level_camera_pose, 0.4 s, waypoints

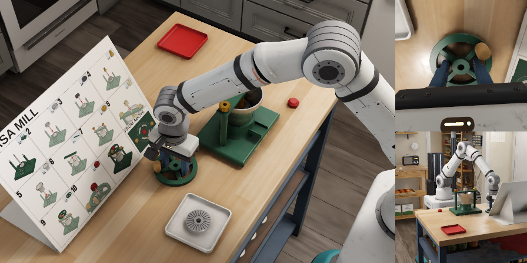R -61 1103 807, 0 100 0, -89 0 47, 44. Base. Camera 1116, 0 77 64, 100 0 0
R485776452500600500411500547044 B500500500

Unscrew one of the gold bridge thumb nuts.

R485773452500600500412500547046
